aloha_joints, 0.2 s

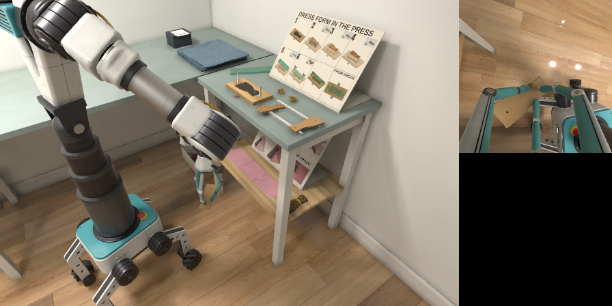R joints 33 54 -88 110 46 -73 -81, 280 -281 511, -22 -12 -97, -82 55 12, 26, tips 0 -20 199, 15 9 198, -18 12 199. Torso joints 326. Base. Camera -196 -908 1382, 55 55 -63, 68 -73 -5
[0.575, 0.939, -1.543, 1.918, 0.799, -1.277, -1.407, 0.15, 0.000, -0.020, 0.199, 0.015, 0.009, 0.198, -0.018, 0.012, 0.199, 0.326, 0.000, 0.000, 0.000]

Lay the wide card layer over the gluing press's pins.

[0.661, 0.959, -1.528, 2.086, 0.845, -1.436, -1.436, 0.06, 0.000, -0.016, 0.198, 0.013, 0.007, 0.197, -0.013, 0.008, 0.198, 0.326, 0.000, 0.000, 0.000]
